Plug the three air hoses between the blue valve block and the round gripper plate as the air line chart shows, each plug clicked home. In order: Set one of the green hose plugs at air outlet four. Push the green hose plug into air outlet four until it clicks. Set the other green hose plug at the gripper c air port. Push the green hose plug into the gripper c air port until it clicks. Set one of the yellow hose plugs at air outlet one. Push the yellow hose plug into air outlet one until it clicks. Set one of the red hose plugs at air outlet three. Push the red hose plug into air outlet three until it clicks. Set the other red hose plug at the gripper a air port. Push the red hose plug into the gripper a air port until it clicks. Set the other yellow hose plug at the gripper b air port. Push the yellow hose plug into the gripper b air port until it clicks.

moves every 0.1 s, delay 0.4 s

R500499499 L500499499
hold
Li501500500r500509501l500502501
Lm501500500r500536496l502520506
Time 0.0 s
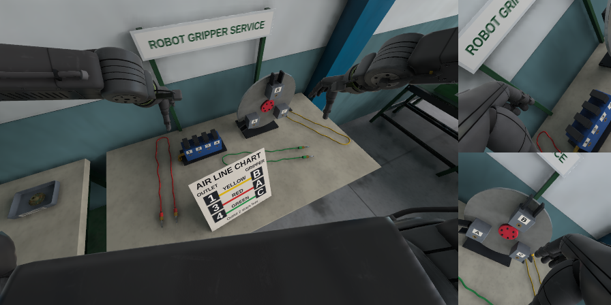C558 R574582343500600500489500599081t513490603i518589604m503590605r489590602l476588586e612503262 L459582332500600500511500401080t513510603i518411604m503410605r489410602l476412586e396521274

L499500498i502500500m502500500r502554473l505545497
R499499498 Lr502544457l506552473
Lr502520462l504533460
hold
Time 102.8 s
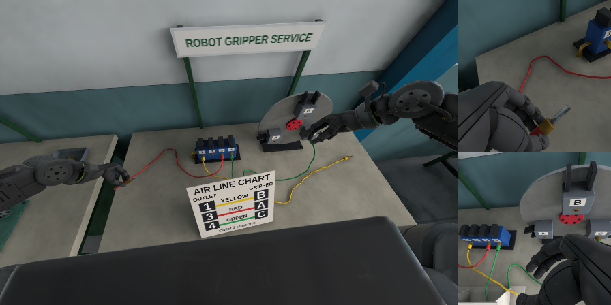C558 R565590315432565465508553584027t513519604i520559606m505559605r492534555l482533550e632550245 L409633300541587471517462409009t512473604i519450605m504451605r491464547l482465543e374553226

L504510508492478496500e501505516
L503507505495486497500e501502511
Le501502506
hold
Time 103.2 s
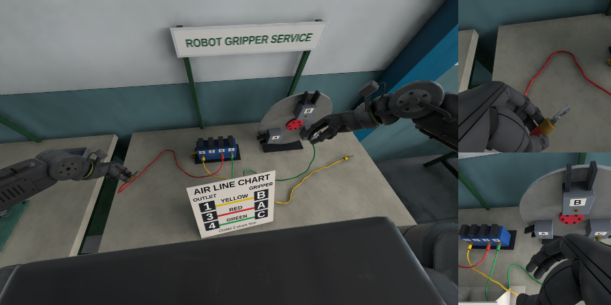C558 R565590315432565465508553584027t513519604i520559606m505559605r492534555l482533550e632550245 L410635304555581478546449427009t512473604i519450605m504451605r491464547l482465543e374557231

hold
hold
hold
B500498499
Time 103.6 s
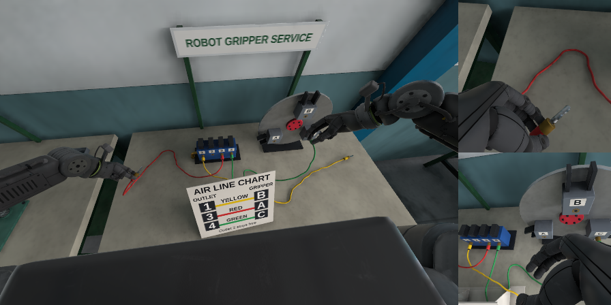C558 R565590315432565465508553584027t513519604i520559606m505559605r492534555l482533550e632550245 L411638307562577484557442442009t512473604i519450605m504451605r491464547l482465543e374558235

B500493497
B499485494
B499477491
Lt501480493m500512494 B499469487
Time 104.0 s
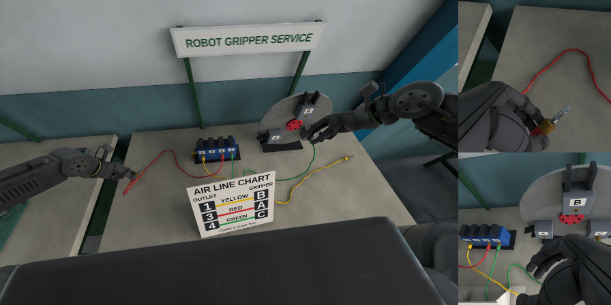C558 R565590315432565465508553584027t513519604i520559606m505559605r492534555l482533550e632550245 L411639307562577484557442442009t512473604i519450605m504451605r491464547l482465543e374559235

B499462484
B498456482
L501499499 B497451480
B497445477
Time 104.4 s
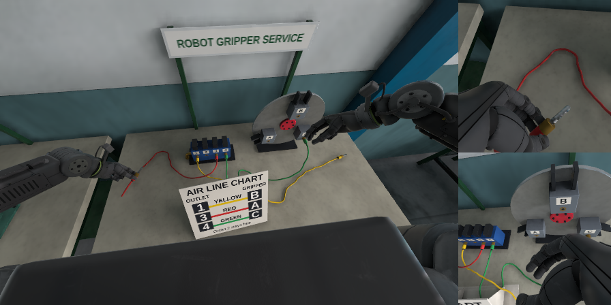C558 R565590315432565465508553584027t513519604i520559606m505559605r492534555l482533550e632550246 L412639307562577484557442442009t512473604i519450605m504451605r491464547l482465543e374559234

B497441475
B497438474
B496435474
B496433473
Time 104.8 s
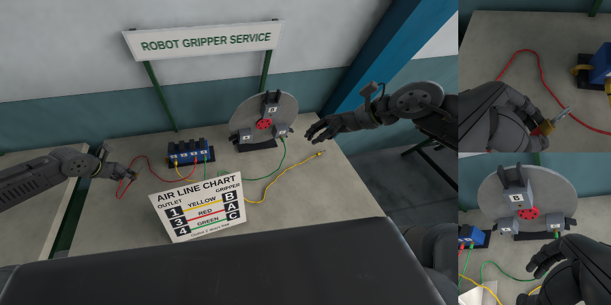C558 R565590315432565465508553584027t513519604i520559606m505559605r492534555l482533550e629550246 L411639307562577484557442442009t511473605i519451605m505451605r491464547l482465543e372559233

B496433472
B496434472
Lt503479492i499508497 B497435474
B497438475
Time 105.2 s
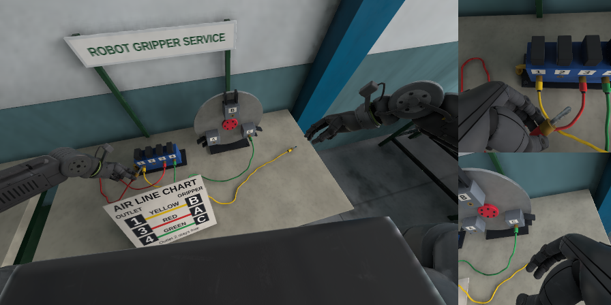C558 R565590315432565465508553584027t513519604i520559606m505559605r492534555l482533550e628550246 L411639307562577484557442442009t511473605i519451605m505451605r491464547l482465543e371559233

B497441476
B497446477
B498451479
B498456482
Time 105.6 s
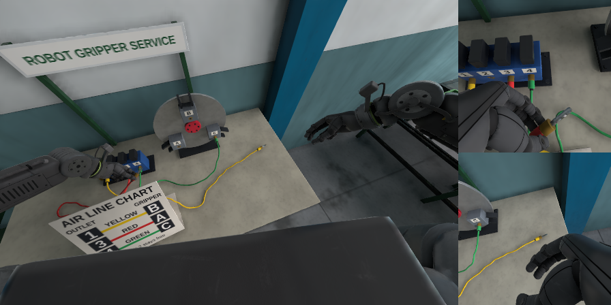C558 R565590315432565465507553584027t513519604i520559606m505559605r492534555l482533550e628550246 L411638307561577484558442442009t511473605i519451605m505451605r491464547l482465543e370559233

B498463485
B498470487
B499478490
B500485494
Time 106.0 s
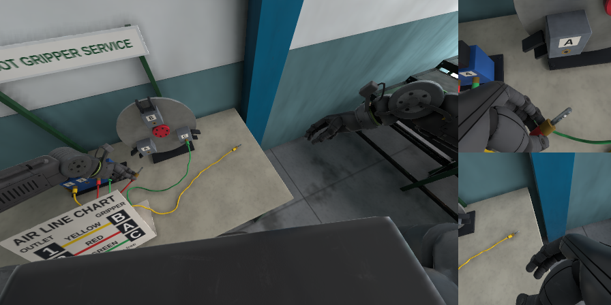C558 R564590315432565465507553584027t513519604i520559606m505559605r492534555l482533550e628550246 L410638307561577484558442442009t511473605i519451605m505451605r491464547l482465543e371559234

hold
hold
hold
hold
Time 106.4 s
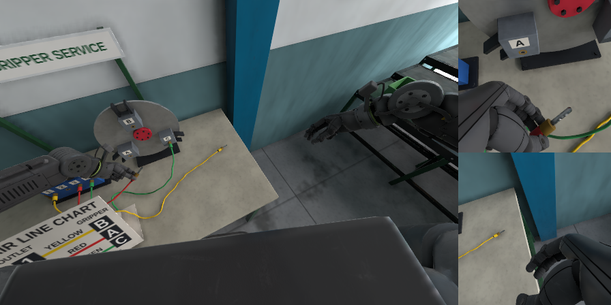C558 R564590315432564465507553584027t513519604i520559606m505559605r492534555l482533550e630550245 L410638307561577484558442442009t511473605i519451605m505451605r491464547l482465543e372559234

hold
hold
hold
hold
